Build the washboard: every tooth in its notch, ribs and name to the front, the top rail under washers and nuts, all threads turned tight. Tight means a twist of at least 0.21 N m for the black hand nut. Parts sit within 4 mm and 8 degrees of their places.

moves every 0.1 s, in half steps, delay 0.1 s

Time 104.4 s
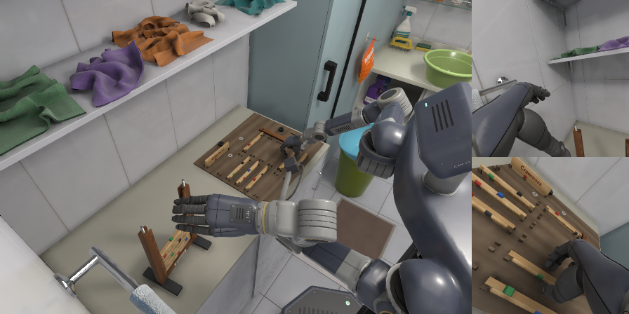C545 R567759513500600500421500561025t515526625i523567626m507567625r490540566l479539560e642657474 L484633346446571544583552519096t515512623i521394624m504394625r487393622l472396602e540679360

Rt500505500i500495500m500495500e498508501
R501500497t500504500i500495500m500495500
Rt500505500i500494500m500494500
R501498497t500503500i500494500m500494500
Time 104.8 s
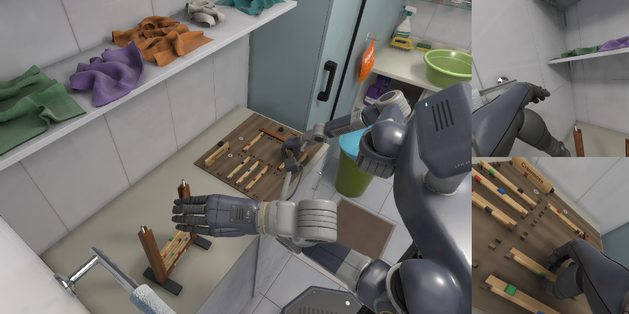C545 R567762513500600500421500561013t515532625i523561626m507561626r490540566l479539560e642659474 L484633346446571544583552519096t515512623i521394624m504394625r487393622l472396602e540679360

Rt500503499i500499499m499499499
Rt500508497i499498498m499498498r500500499l500500499
Rt501513496i499496498m499496497r500500497l500500497
hold
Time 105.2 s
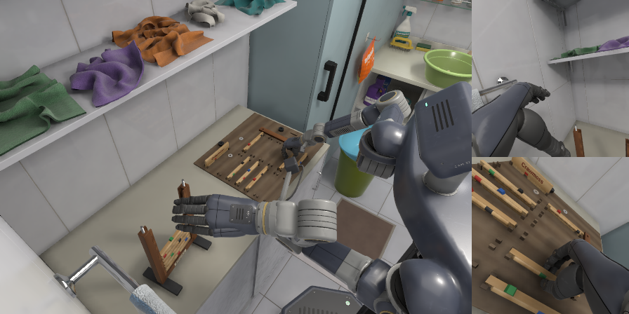C545 R566761513500600500421500561012t515532625i524558626m506559626r490540566l479539560e642659474 L484633346446571544583552519096t515512623i521394624m504394625r487393622l472396602e540679360

Ri499494498m500494497r500500497l501500497
Rr500500497l501501498
Rl501501498
Rm500495498r500500497l500500498
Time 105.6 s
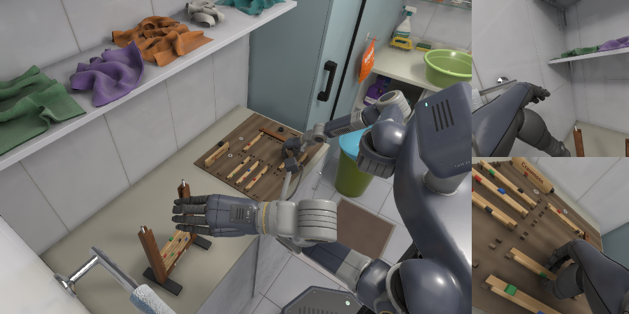C545 R567762513500600500421500561010t515534624i523559625m506559625r490540562l479540556e642659474 L484633346446571544583552519096t515512623i521394624m504394625r487393622l472396602e540679360

R501496497
R501492497r500501497l500500498
R496474495
R488452491r500501498l500501498e498466501
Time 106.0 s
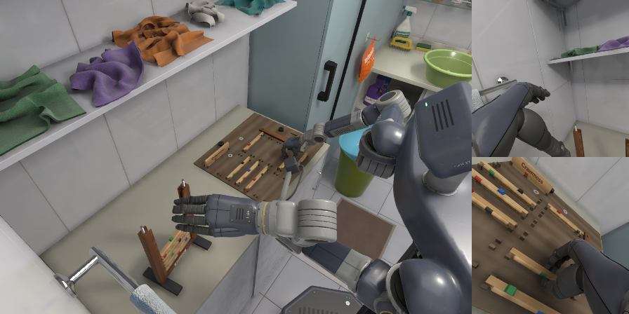C545 R566761513500600500421500561010t515534624i523559625m507559625r490540559l479540554e642658474 L484633346446571544583552519096t515512623i521394624m504394625r487393622l472396602e540679360

R466438483e494466502
R441434473500498500500
R424436466498496501500r500501499l500501499
R417438464
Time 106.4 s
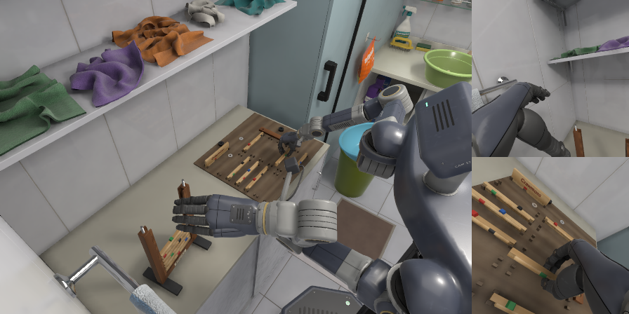C545 R559749510500600500421500561010t515534624i523559625m507559625r490541557l478541552e641652474 L484633346446571544583552519096t515512623i521394624m504394625r487393622l472396602e540679360

R416442463499496503500e456482518
R416442463499496503500r499502499e449478519
R417440460498496501500e440476518
R417442460e435474515
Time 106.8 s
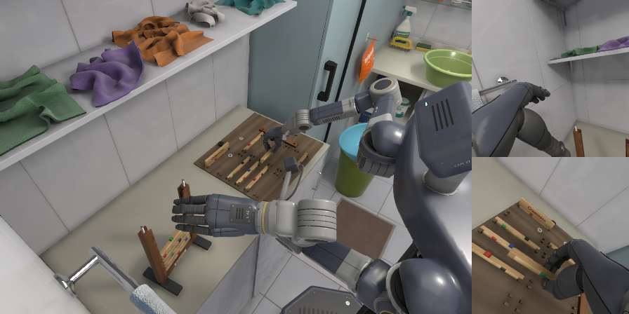C545 R542738503499600499419500559010t515534624i523559625m507559625r490542556l478542551e631648478 L484633346446571544583552519096t515512623i521394624m504394625r487393622l472396602e540679360

R417442460499498503500
R417440460499496503500
R420438457498496501500
R425438453498496501500
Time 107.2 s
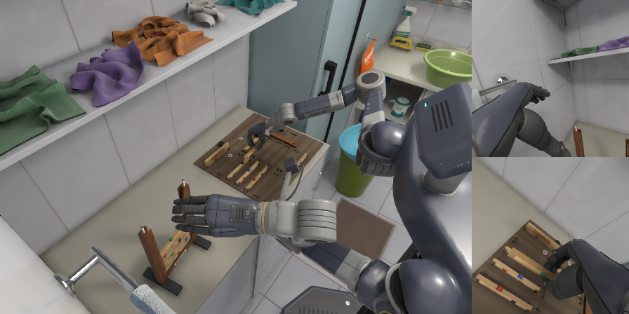C545 R521724493498600497418500557010t515534624i523559625m507559625r489543556l478542551e618643481 L484633346446571544583552519096t515512623i521394624m504394625r487393622l472396602e540679360

R428438448e439494503
R431438444499498503500e443500502
R435438439499496503500e443512502
R440436435e441520500
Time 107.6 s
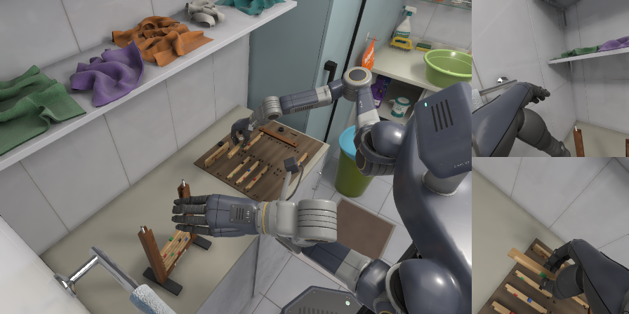C545 R505710482498600496416500555010t515534624i523559625m507559625r489543556l478542551e605640481 L484633346446571544583552519096t515512623i521394624m504394625r487393622l472396602e540679360

R446436433498496501500e439516497
R449434429e436516494
R453434424499496503500e435516490
R456436420e431514485
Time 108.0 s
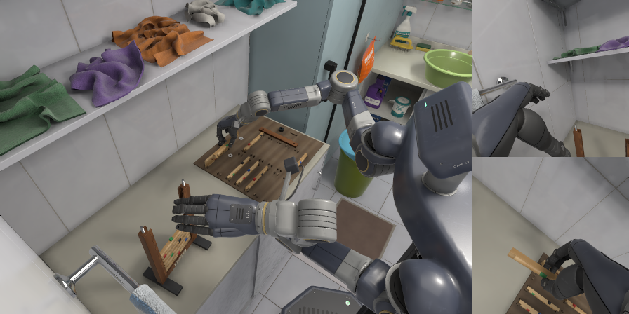C545 R493698470497600495415501552010t515534624i523559625m507559625r489543556l478542551e592644480 L484633346446571544583552519096t515512623i521394624m504394625r487393622l472396602e540679360

R460436419498498501500e427514480
R463436418498496501500e426504474
R465438417e426500467
R463440418501496502500
